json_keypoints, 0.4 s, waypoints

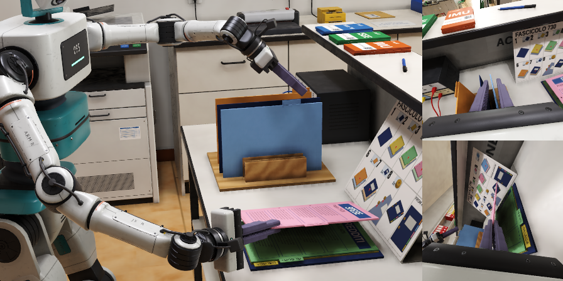R 662 -275 86, 64 75 -13, 5 -22 -97, 4. L 715 249 265, 71 12 -69, 16 -99 0, 24. Base. Camera 745 -1694 786, -14 93 -33, 99 14 -4
{"right": {"points": [584.5, -365.7, 101.8, 661.3, -272.8, 97.2, 662.5, -277.9, 74.2]}, "left": {"points": [629.6, 235.2, 347.7, 718.7, 227.6, 264.7, 711.7, 270.6, 264.8]}, "base": [0.0, 0.0, 0.000]}

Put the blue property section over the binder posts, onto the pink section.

{"right": {"points": [583.7, -366.2, 91.8, 660.5, -273.6, 87.0, 661.8, -277.9, 67.3]}, "left": {"points": [661.3, 236.1, 312.5, 751.2, 237.8, 230.1, 740.0, 280.0, 230.3]}, "base": [-0.1, 0.0, 0.000]}
